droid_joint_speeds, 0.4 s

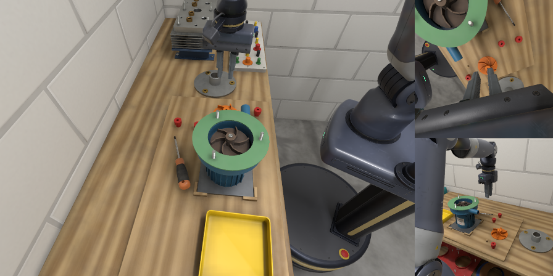R joints -31 32 67 0 81 101, 486 251 253, 0 0 -100, 94 34 0, 18. Torso joints 518. Base. Camera 262 693 596, 33 -52 -78, -85 -53 0

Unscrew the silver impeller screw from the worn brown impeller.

[-0.49, 0.01, -0.01, 0.00, -0.01, 1.55, 0.84, 0.000, 0.000, 0.000, 0.000]
